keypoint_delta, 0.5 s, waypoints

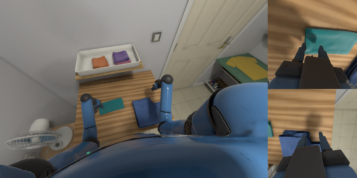R 196 687 458, -15 94 31, 91 0 42, 45. L -326 812 322, 12 99 9, 96 -14 25, 46. Base. Camera 1629, 0 84 55, 100 0 0

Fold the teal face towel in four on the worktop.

R502500501500499500500499499 L492522503506498499508500493 B500500500
